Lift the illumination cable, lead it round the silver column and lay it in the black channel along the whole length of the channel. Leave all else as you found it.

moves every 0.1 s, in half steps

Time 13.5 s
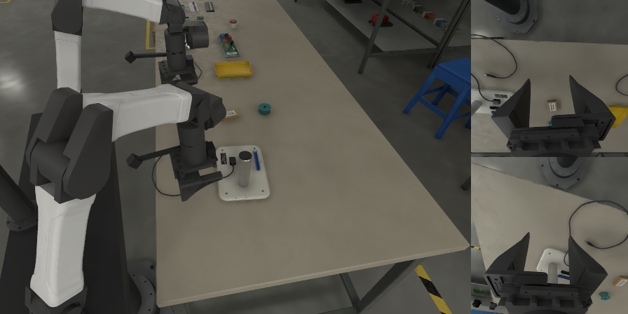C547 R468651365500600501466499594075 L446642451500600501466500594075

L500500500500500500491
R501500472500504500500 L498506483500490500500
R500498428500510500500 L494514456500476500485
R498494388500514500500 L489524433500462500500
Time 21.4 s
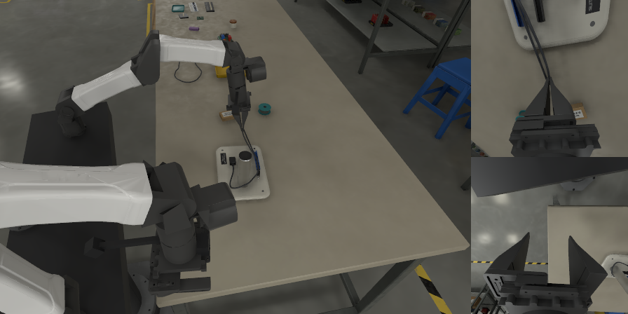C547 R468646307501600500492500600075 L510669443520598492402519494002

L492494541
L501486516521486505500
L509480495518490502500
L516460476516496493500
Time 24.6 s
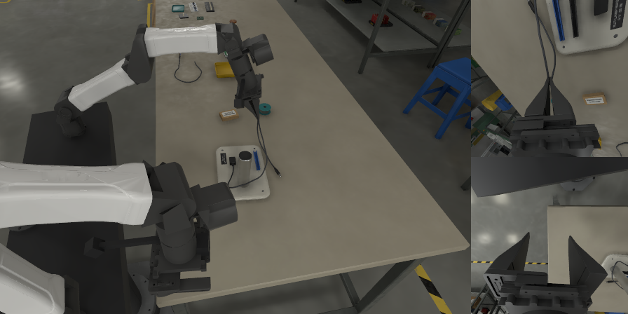C547 R468646307501600500492500600075 L521647433540592502408540504002

L438582548489472541500
L439582549494478534500
L442582552496488528500
L449572554500494520500
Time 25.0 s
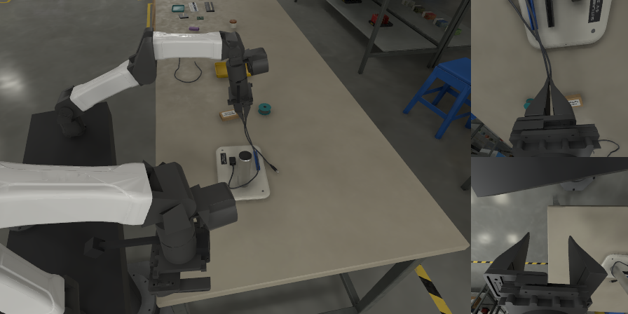C547 R468646307501600500492500600075 L511662441519598501402519491002

L466548557501498510500
L486524555
L499508551503500497500
L502510545503500497500
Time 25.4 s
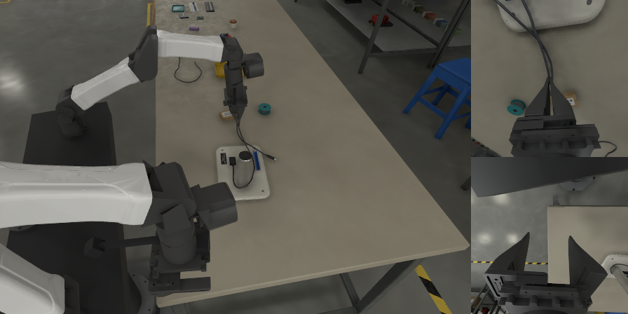C547 R468646307501600500492500600075 L507668449515599502402515490002

L506512544503500497500
L505510531503498497500
L501508518
hold
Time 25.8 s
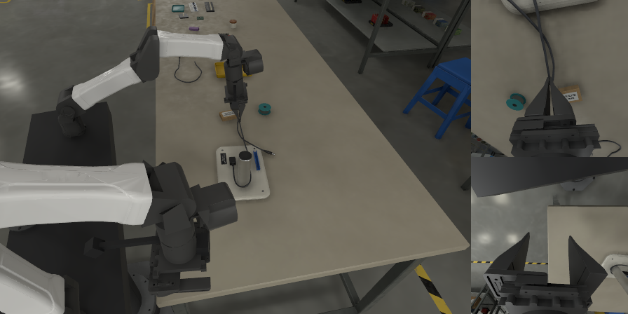C547 R468646307501600500492500600075 L508668454518598503402518490002

hold
L498518513
L500532520
L500544520
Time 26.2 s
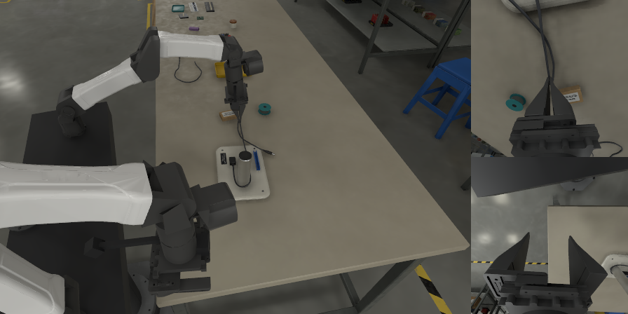C547 R468646307501600500492500600075 L508670455518598503402518490002

L497548514
L495538513
L495524513
hold
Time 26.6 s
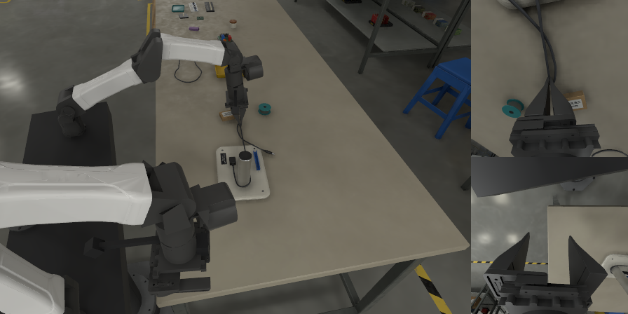C547 R468646307501600500492500600075 L509674455518598502402518490002

hold
hold
hold
hold
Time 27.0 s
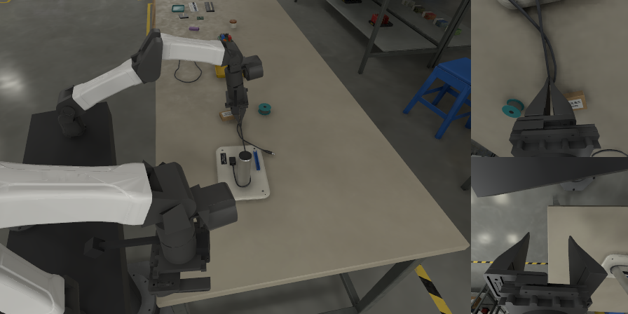C547 R468646307501600500492500600075 L509674455518598502402519490002

hold
hold
hold
hold
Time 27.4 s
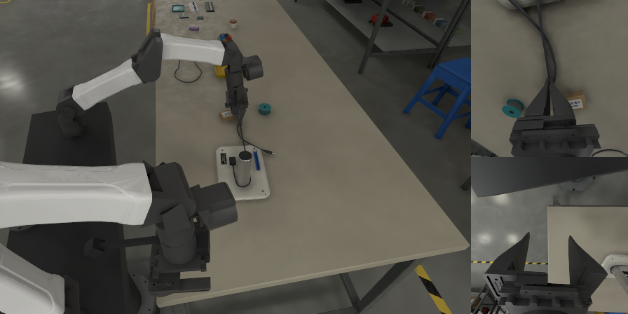C547 R468646307501600500492500600075 L509674455518598502402519490002

hold
hold
L493518513503500503521
hold
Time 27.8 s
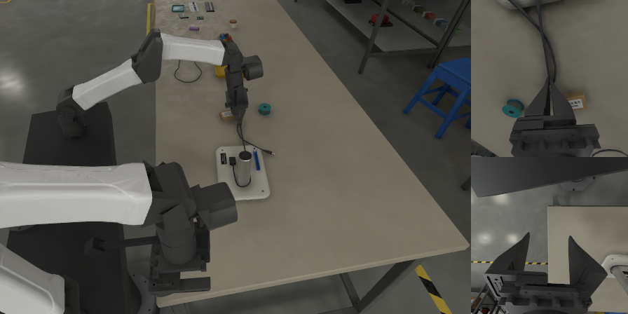C547 R468646307501600500492500600075 L509674455519598502402519491009

hold
hold
L480518511
L481486507501504507500
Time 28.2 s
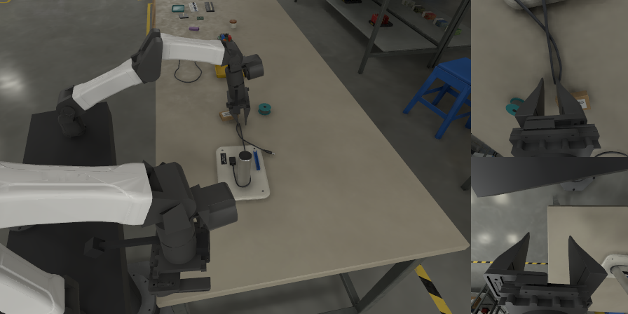C547 R468646307501600500492500600075 L511673455521598502403521491023

L484448501501510504500
L492418480499520499500
L502410456497532491500
L502432435495540489500
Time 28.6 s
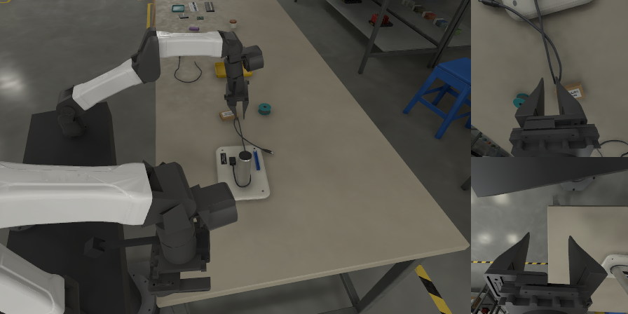C547 R468646307501600500492500600075 L509663452522598499402522500023

L505450415493544484500
L509458403493546479500
L510464394492546477496
L511472393492548477500
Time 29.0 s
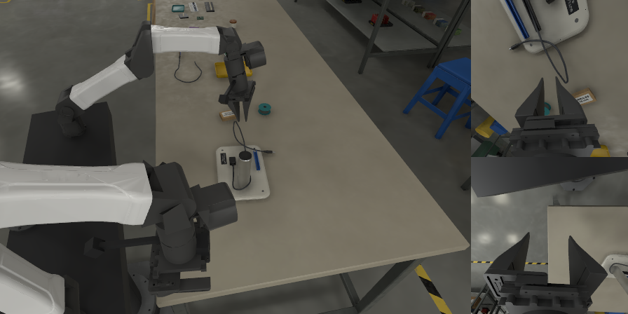C547 R468646307501600500492500600075 L509657437528595488408530524021

L511484396493546479489
L508506401492546483500
L508520404492546483490
L508524404492546483500
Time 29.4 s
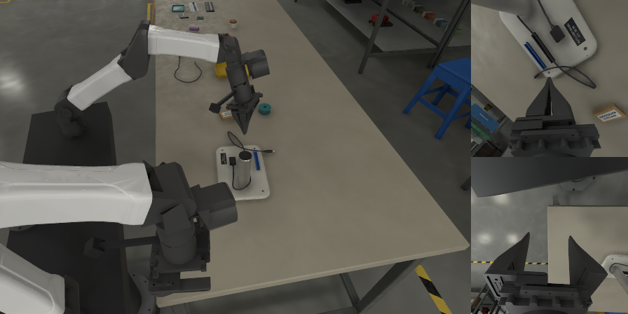C547 R468646307501600500492500600075 L511656420534591475422542546000

L508530404492546483500
L508534407492546483500
L505538410492546483500
L505542415493546484500
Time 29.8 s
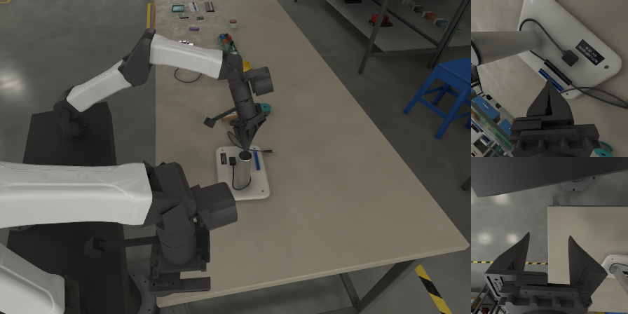C547 R468646307501600500492500600075 L513661404535585461441552562000

L508542421493544484500
L508532442495532489500
L505518468496518493500
hold
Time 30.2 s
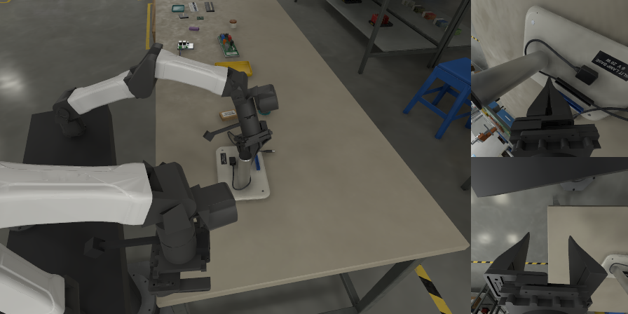C547 R468646307501600500492500600075 L513666394533582452458558570000

L500504492
L499502496
L498482513500490506500
L495458527503476511510
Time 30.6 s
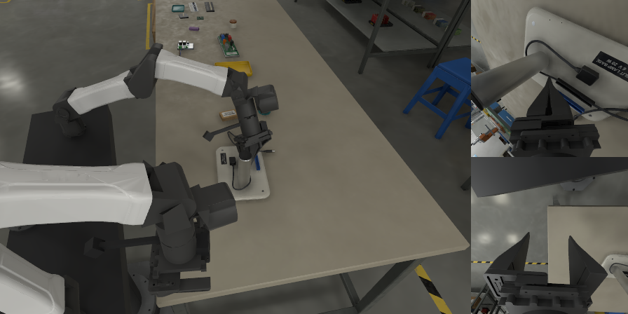C547 R468646307501600500492500600075 L513666395532582452457558570000

L493452537505466517507
L493456542505460517509
L492470546505458520500
L487480551505456520504
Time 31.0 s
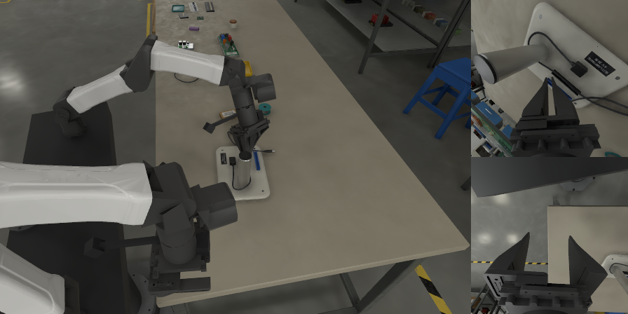C547 R468646307501600500492500600075 L512660401532586462438550560008

L482486553505456520500
L477490555505456520505
L477490555505458520500
L480492555507458519504
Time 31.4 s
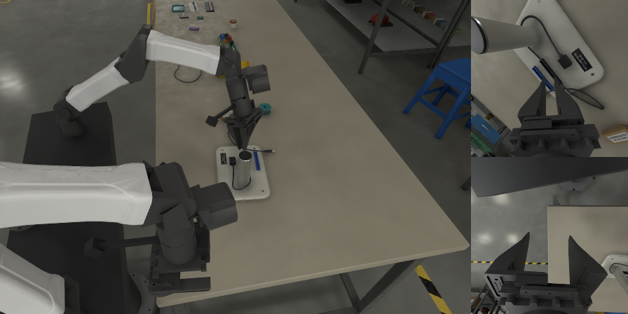C547 R468646307501600500492500600075 L509658410530591472419540543017

L480492555507458519500
L482494556507458519503
L482494553505458520500
L482498553505456520503
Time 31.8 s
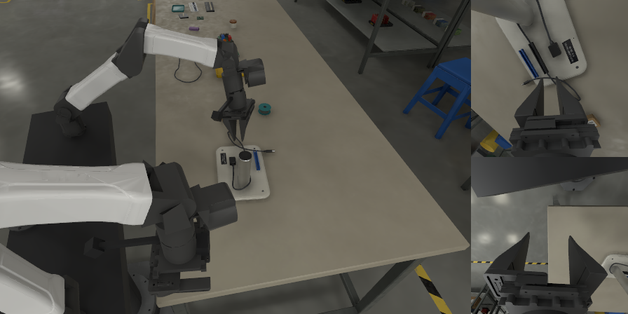C547 R468646307501600500492500600075 L506658419525595483407528523024

L482498550505456520500
L486500549507456519503
L486504549505458517500
L489510549505458517503
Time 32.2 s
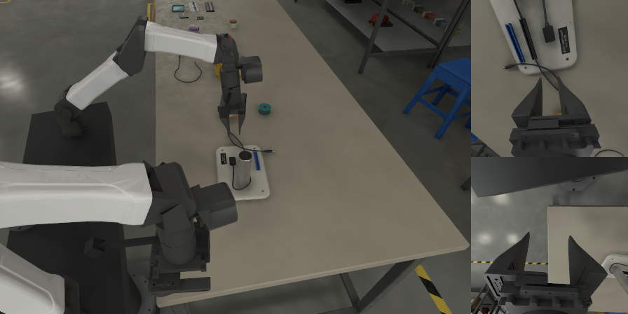C547 R468646307501600500492500600075 L503659427516598491401516499030

L487516551507458519500
L486524549507458519503
L483530549507458521500
L483532546505458520500
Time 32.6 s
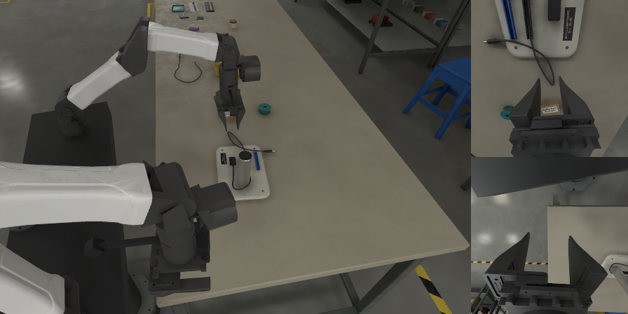C547 R468646307501600500492500600075 L501662435507600498403506476036

L489524535504468516500
hold
L500504508
hold
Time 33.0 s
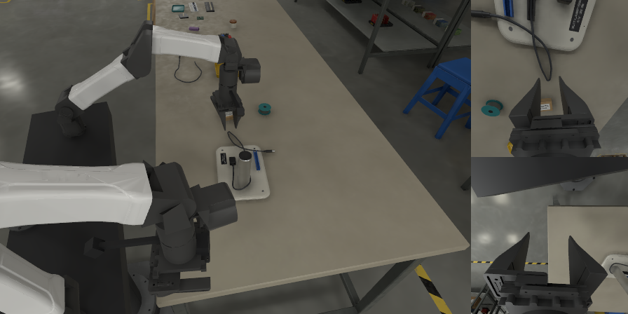C547 R468646307501600500492500600075 L500665439501600499407501463036

L498506504501498501497
L500522511501498501497
L500542520
L500552517
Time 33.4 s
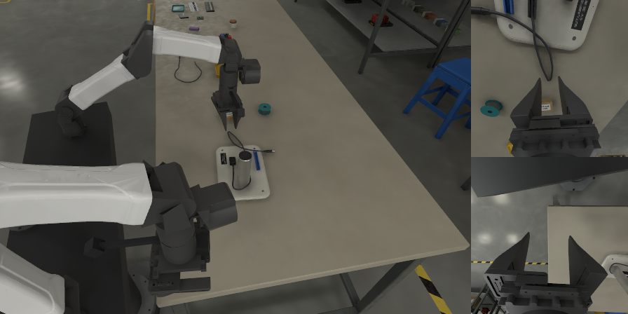C547 R468646307501600500492500600075 L500667440501600500407501463033

L500552514500500503497
L500544508
L497540506
L497530503500500500470
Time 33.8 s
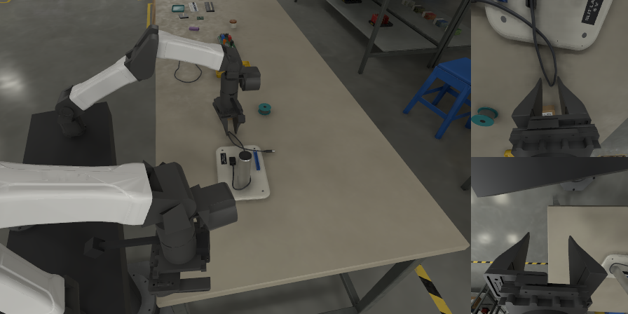C547 R468646307501600500492500600075 L500674442500600500407500463030

hold
L490516501
L486516500498500507500
hold
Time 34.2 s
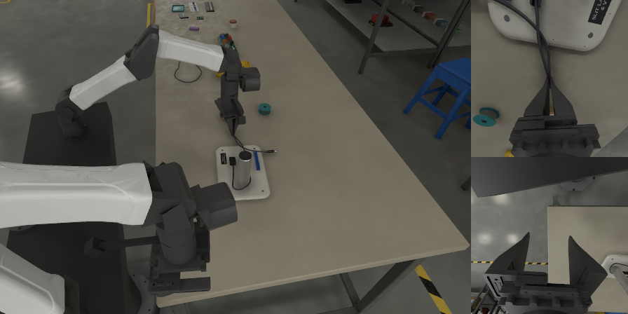C547 R468646307501600500492500600075 L502675442503600500407503463004

hold
L500502511500508503500
L512490524500518500500
L523488533502524496500
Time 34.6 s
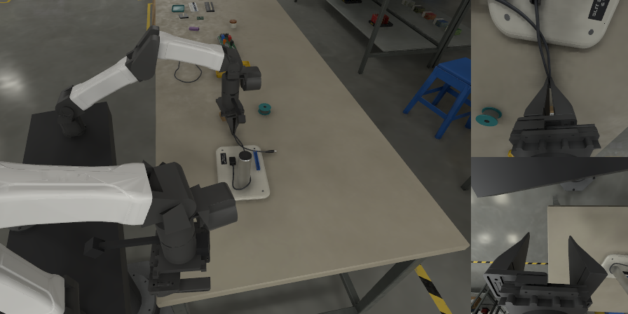C547 R468647307501600500492500600075 L503674444504600501406504466003

L526494539503526492500
L519506540504524490500
L512514541503522492500
L509512538503518492500
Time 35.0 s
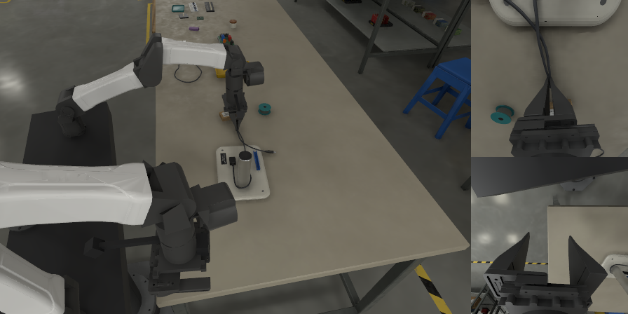C547 R468647307501600500492500600075 L507673450511599502403511480003

L509516536503514494500
L505514526
hold
hold
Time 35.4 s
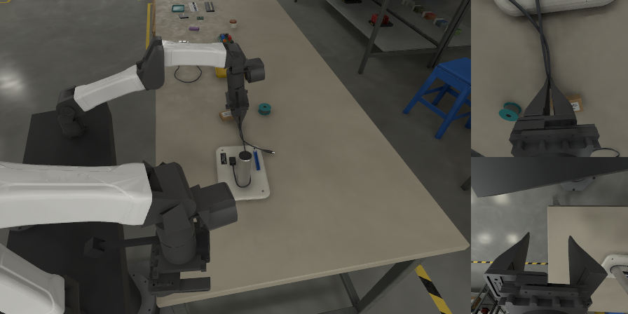C547 R468647307501600500492500600075 L509674453514599502402514487003

hold
L498508516501500501536
hold
hold
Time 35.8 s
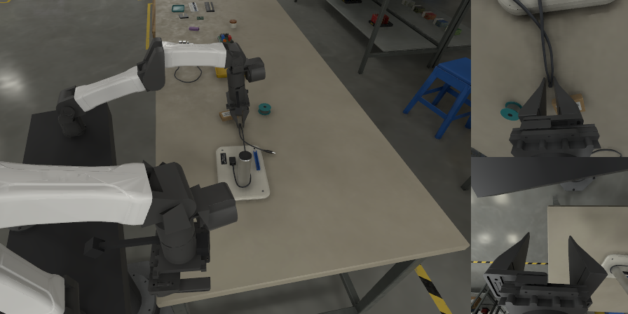C547 R468647307501600500492500600075 L510674454515599501402515487026

hold
L487506507
L489476503500504500500
L493440496500510494500
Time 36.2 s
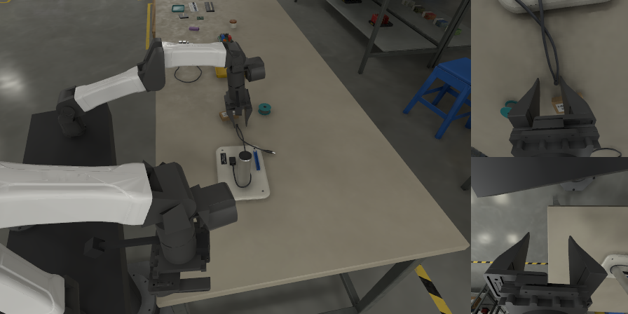C547 R468647307501600500492500600075 L509674454514599501402514487039

L499414476497522489500
L505408456495532486500
L504432441492538486500
L507454427490542484500
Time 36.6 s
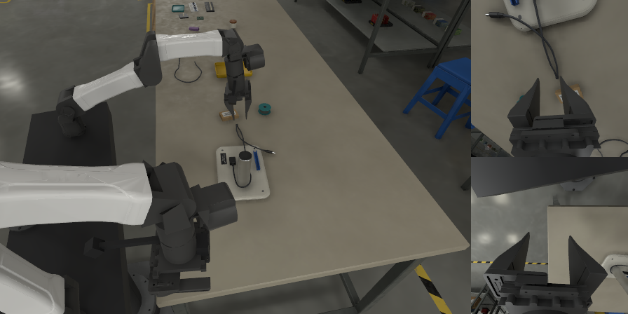C547 R468647307501600500492500600075 L509661448520598496402520502039

L508464421492544480500
L510466418492544477500
L510470418492542474500
L512478420491542476486
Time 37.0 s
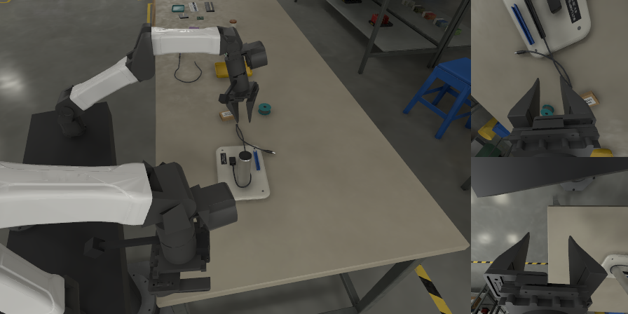C547 R468647307501600500492500600075 L510657434527595484408531525039

L509492417492542477500
L509504414492542480473
L506516411491542481500
L506518411491544481490
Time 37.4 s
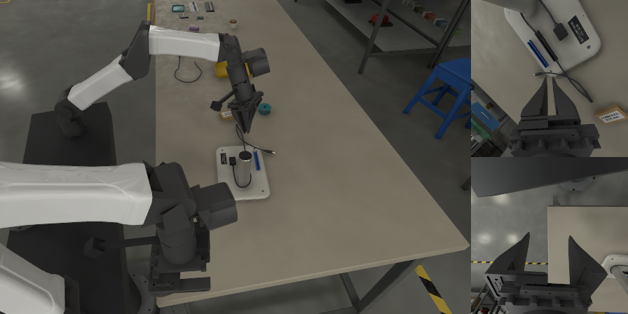C547 R468647307501600500492500600075 L511657420534590472421543544010

L508520412492542480500
L506526417492542480500
L503538419492542483500
L503542425490544484500
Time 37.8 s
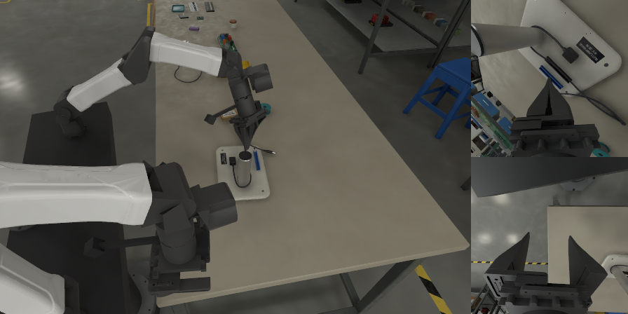C547 R468647307501600500492500600075 L513660406536584459440555559000

L505544427490544484500
L509538431492540483500
L507524449493528487500
L504510472496516493500
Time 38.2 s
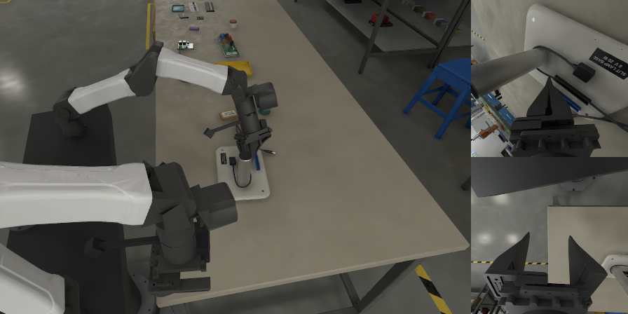C547 R468647307501600500492500600075 L514666395533578447459562567000

hold
hold
L500514497
L500522497
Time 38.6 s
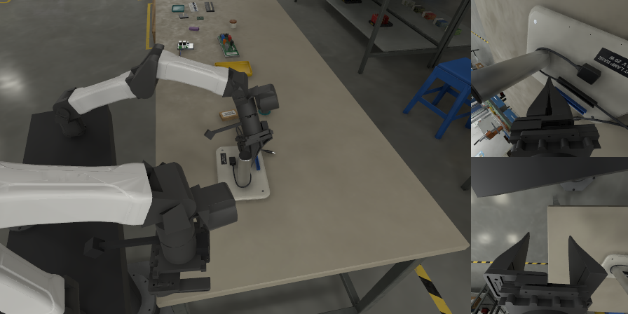C547 R468647307501600500492500600075 L514666395533578446462563567000

L494528494
L490528496
L487532493
L487530495
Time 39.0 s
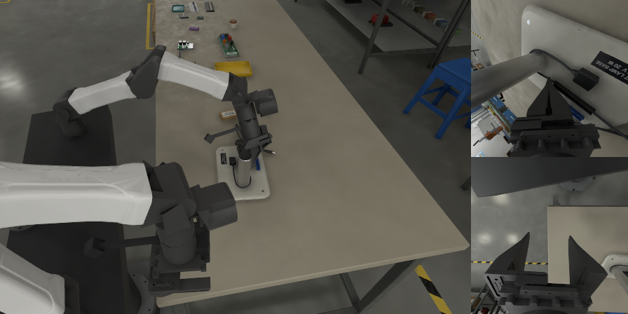C547 R468647307501600500492500600075 L514670394533577446462564567000

L488532490
L489530486
L486528486
hold
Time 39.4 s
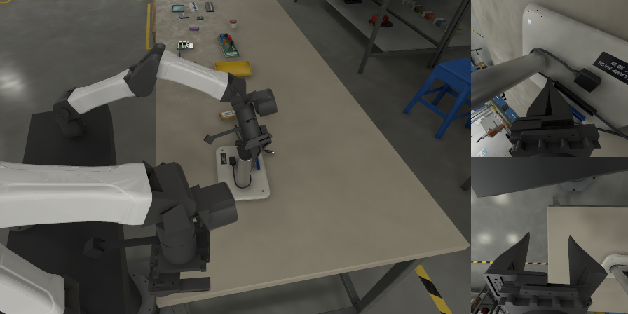C547 R468647307501600500492500600075 L514670393535576445463565567000

L486530488
hold
L488524490
L487498493
L486470500504502507520
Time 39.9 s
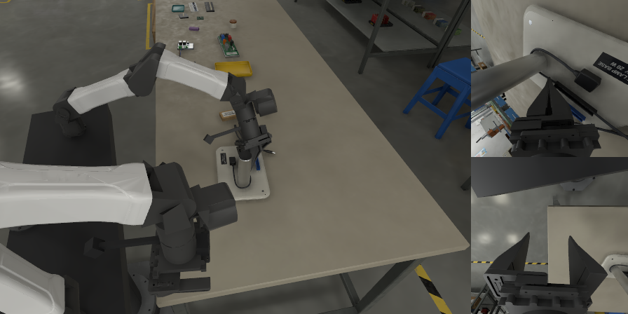C547 R468647307501600500492500600075 L514669393534576445463565567000

L480440522515500507500
L473416547525498506530
L464408576535496508500
L464408598535496505517
